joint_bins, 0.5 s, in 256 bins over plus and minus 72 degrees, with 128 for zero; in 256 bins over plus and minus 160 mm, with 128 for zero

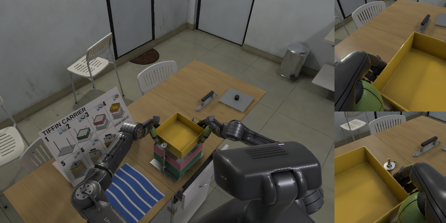R joints 30 52 -32 123 32 -72 94, 513 -218 186, 32 51 -79, 83 -55 -2, 61, tips -1 10 122, 18 90 124, 3 83 125, -13 79 121, -27 80 109. L joints 78 19 -82 71 86 -44 39, 588 -68 185, -23 -51 -83, -93 37 3, 60, tips 1 -12 122, 18 -91 125, 3 -83 125, -12 -79 122, -28 -81 109. Torso joints 398. Base. Camera -76 281 1058, 62 -36 -69, -49 -87 1

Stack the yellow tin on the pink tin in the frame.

126 128 128 127 127 130 128 122 128 128 128 128 128 128 128 128 128 128 128 128 128 128 128 126 128 128 127 127 129 127 118 128 128 128 128 128 128 128 128 128 128 128 128 128 128 128 128 128 128 128
